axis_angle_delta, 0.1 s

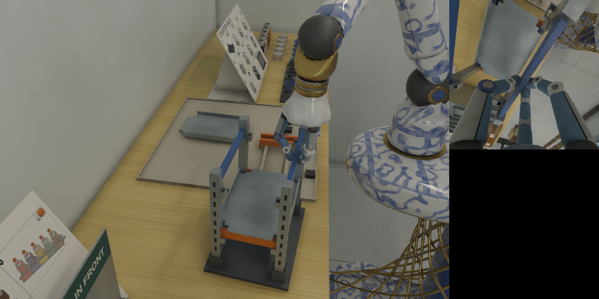R 364 318 260, 5 -1 -100, -99 11 -5, 4, tips 0 -15 146, 6 5 144, -4 5 145. Base. Camera 367 1050 749, 17 -82 -55, -98 -20 0

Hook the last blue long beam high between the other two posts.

position: 0.1 -0.1 -1.0; rotation: 0.54 -0.83 0.13 0.1; gripper: 1.2; thumb: 0.0 2.1 -1.2; index: -1.9 -1.3 -1.5; middle: 2.2 -1.5 -1.8
base: 0.0 0.0 0.0
